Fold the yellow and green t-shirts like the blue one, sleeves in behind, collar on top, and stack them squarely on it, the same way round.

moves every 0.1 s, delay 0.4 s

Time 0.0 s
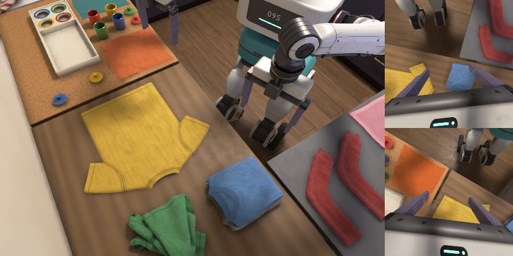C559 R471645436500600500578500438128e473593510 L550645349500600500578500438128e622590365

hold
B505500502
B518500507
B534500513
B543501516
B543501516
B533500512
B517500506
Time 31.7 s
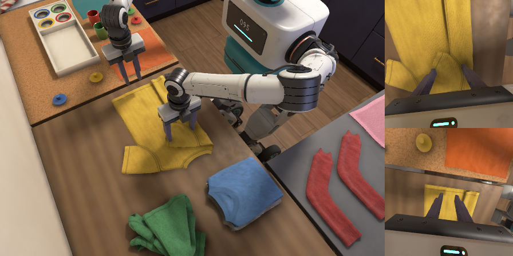C559 R443678413500600500585500552037e462606486 L487694364497600498585503552081e555601338

L494500496500500500497
L494500496500500501490
L495499497
L496494498
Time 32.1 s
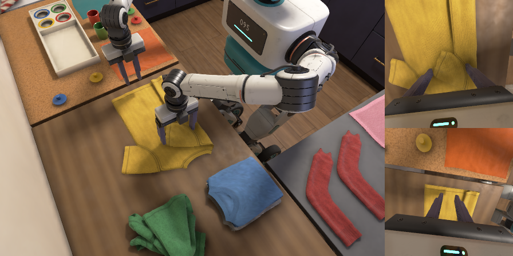C559 R443678413500600500585500552037e462606486 L485694362497600498585504552106e554602338

L497488498500500499500
L494481496501500498500
L490477494501500498480
L485478492501500498500e491497509
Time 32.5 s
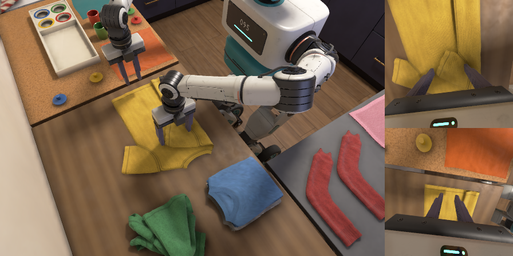C559 R443678413500600500585500552037e462606486 L483693361496600498585505552096e553603338

L481482490501500498480e487500511
L478486488e484504512
L476490488500501499487
L475494488500506500500
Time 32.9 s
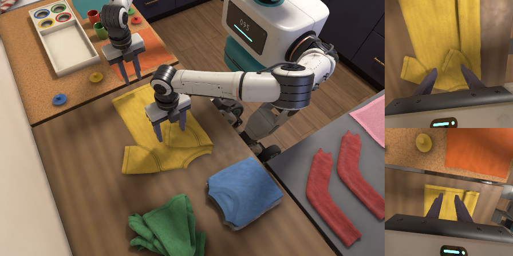C559 R443678413500600500585500552037e462606486 L479685359498600499585502552076e552602340

L475497489500510501497
L481499491500509500500
L489500495500506500500
L495500498
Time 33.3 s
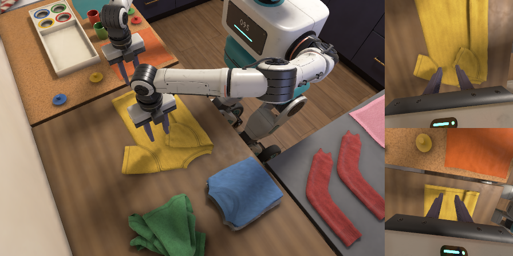C559 R443678413500600500585500552037e462606486 L469679354501600500586499550043e545604345

hold
hold
B501500500
B510500500
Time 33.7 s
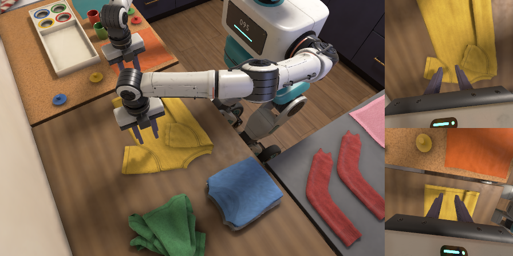C559 R443678413500600500585500552037e462606486 L462679351501600501592499540040e537609350

B524500500
B537500500
B542500499
B537500499
B523500500
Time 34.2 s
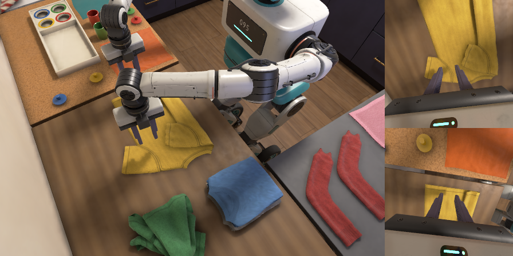C559 R442677412500600500585500552037e461606485 L461678350500600500592500540040e536609349

hold
hold
hold
hold
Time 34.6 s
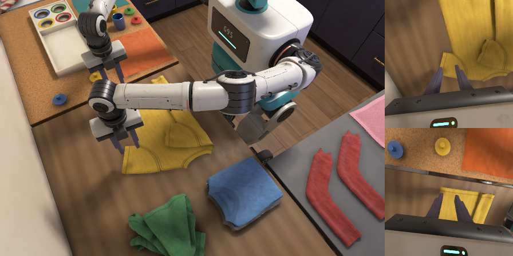C559 R427678404500600500585500552037e447606477 L446679341500600500592500540040e522609341

hold
hold
R500504500 L500503499500503500500
R500508500 L500508498500506500497
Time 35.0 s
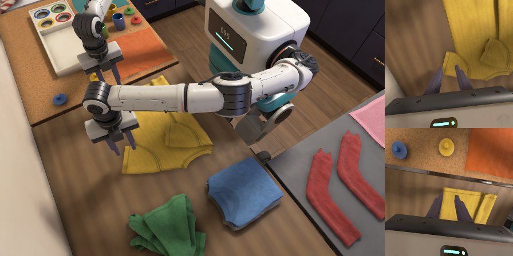C559 R426677403500600500585500552037e445606475 L445678341500600500592500540040e520609340

R499513499 L499513497500509500500
R499517499 L499516496500512500500
R499520499 L499518496500513500500
R499519499500500500497 L499518496500514500500
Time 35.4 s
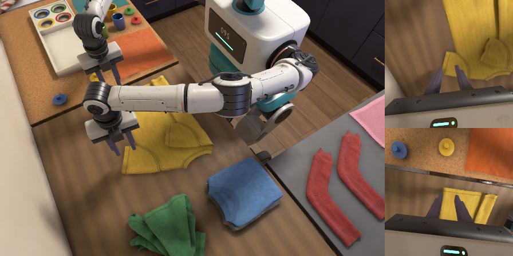C559 R426678403500600500585500552037e445606476 L445679340500600500592500538040e520609340

R499519499 L499518496500514500500
R499518499e499505497 L499517495500513501500
R500513500 L499512497500509501500
R500507499 L500506499500505500497
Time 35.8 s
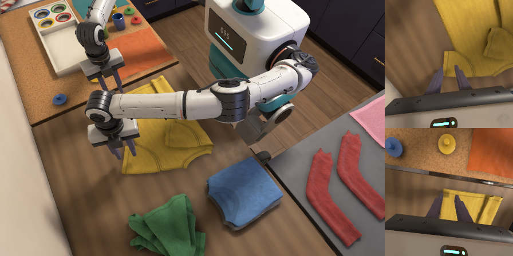C559 R426685402500600500585500552037e444610475 L445686339500600500597500522037e520613338

L500503500
L500502500500501500500
hold
hold
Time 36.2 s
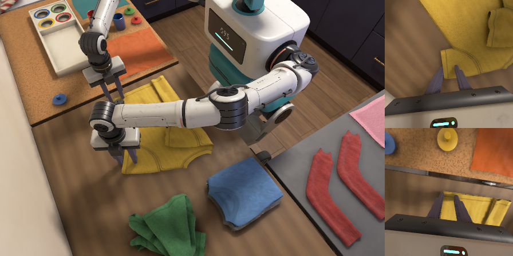C559 R425692402500600500585500552034e443612474 L445693337500600500600500504037e520617337

hold
hold
R501504501 L500503499
R501507501 L501507500
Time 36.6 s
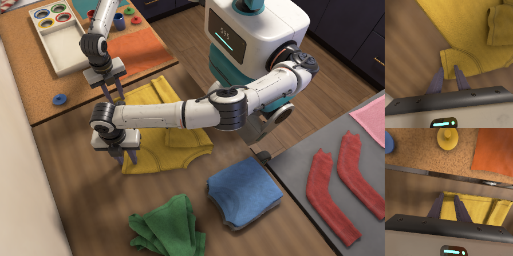C559 R425693402500600500585500552034e443613474 L445693337500600500600500501034e519617337

R500508500 L501507500
R500505500 L501505500
R500503500
hold
hold
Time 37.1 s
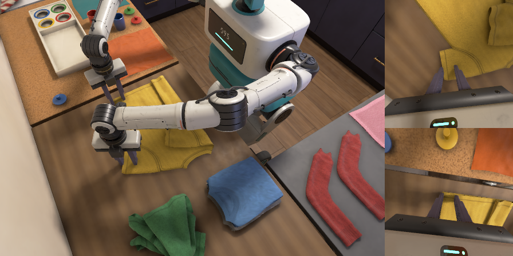C559 R426695402500600500585500552034e443613474 L445695337500600500600500501034e519618336

R500503500500500500494 L500502500500500500494
hold
hold
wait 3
R500502500500500500494 L500502500500500499494
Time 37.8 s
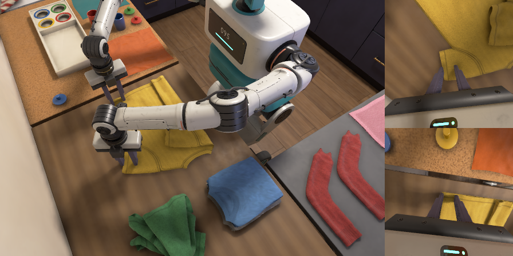C559 R426696402500600500585500552034e443614474 L445696337499600500600501501034e520618336

R501502501 L501502500
R501503501500500500494 L502502500500500500494
R502503501 L503502500
R502503501500500500494 L503502499500500500495
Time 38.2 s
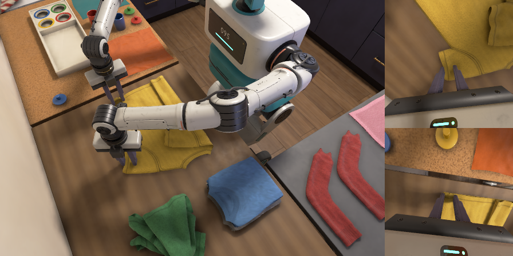C559 R426696402500600500585500552028e443614474 L445696337499600500600501501028e520618336

R503503502 L503502500
R502503502500500500497 L503502500500500499496
R502503502 L503502500
R502503501500500500495 L502502500500500500495
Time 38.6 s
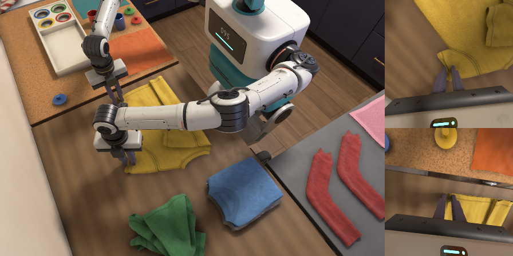C559 R426696402500600500585500552016e443614474 L446696337499600500600501502016e520618335

R503503502 L503502500
R503503502 L503502500
R503503502 L503502500
hold
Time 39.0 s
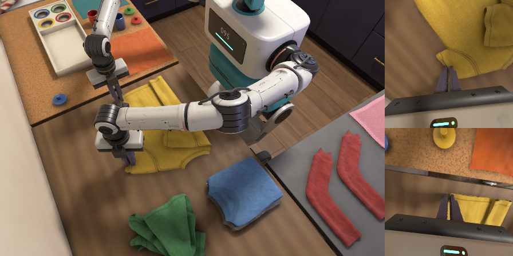C559 R427696403500600499585501552007e443614475 L447696337500600500600500502006e521617335

hold
R501503501 L501502500
hold
hold
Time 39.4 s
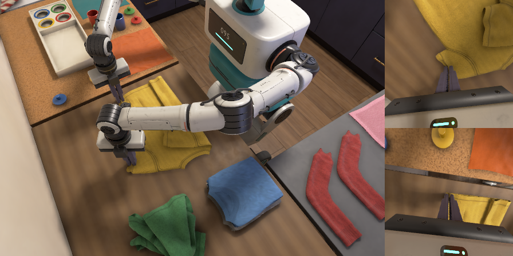C559 R428696403499600499585501552004e443613476 L448696337499600500600501501004e522617333

hold
R501501501 L502498500
R502499502 L504493501500499499500
R503495502 L506486504500497499500
R503492502 L507481506500496500500
R504491502 L509480506500494500500
R505491502500500501500 L511480506501491500500e510483498
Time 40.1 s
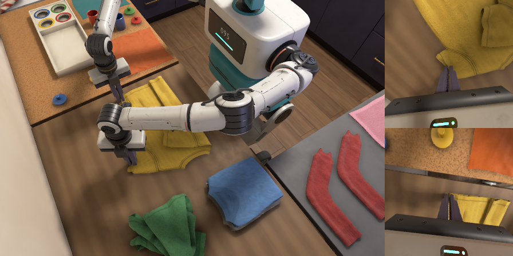C559 R428695404500600499585501552004e443613476 L448695337500600500600500502004e523616333

R505491503499500502500 L513482507501490500500
R506492504499500502500 L514483508500489500500
R506494504498500502500 L515485509500488500500
R506494504498500503500e502492509 L516487510500488500500
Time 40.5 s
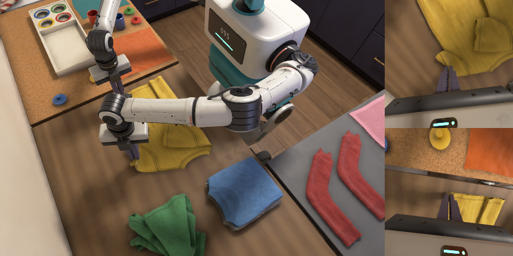C559 R430692405500600500585501552004e443612478 L452687339500600500600500510004e526612332

R506494504498500504500e503490509 L517489510499489501500
R507496504498500504500e503491509 L517491511498489503500
R507497504497500505500 L517492511498489504500
R506497504497500505500 L517493510498490505500
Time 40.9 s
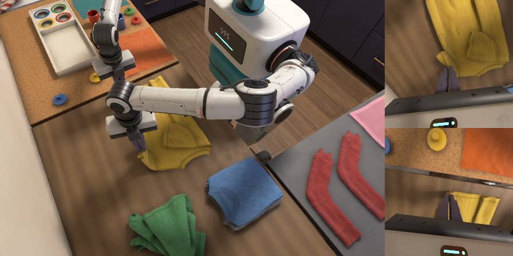C559 R432689406496600497585505552004e444609481 L458680343499600500596501527004e532604331

R506497503497500505500 L515495509498491505500
R505498503497500504500 L512496508499492504500
R503499502498500503500 L509498506499494503500
R502500502499500502500 L506499503499497502500
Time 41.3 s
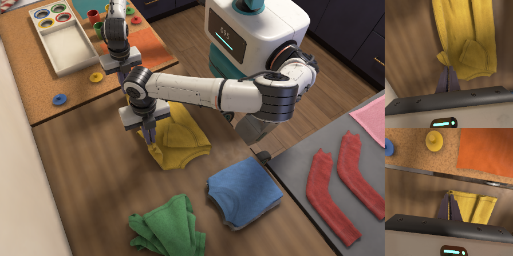C559 R435687408489599493585513552004e445605485 L466676348494600496590507542004e539597329

L503500502500498501500
hold
L500500500
hold
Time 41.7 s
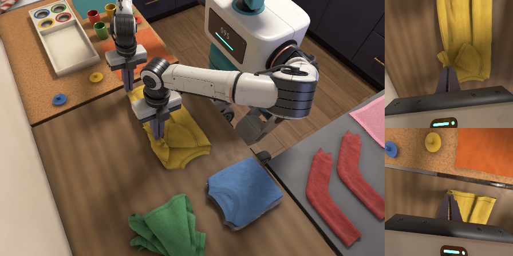C559 R437686409483598490584520551004e446603489 L471674351489599493585514551004e546593328

R501500500499500501500 L501500500
R501500500499500502500 L503501502499498501500
R501501500498500503500 L506502504498496502500
R501502501497500505500 L511504506497493503500
R501502502496500506500 L514506508496490504500e508487507
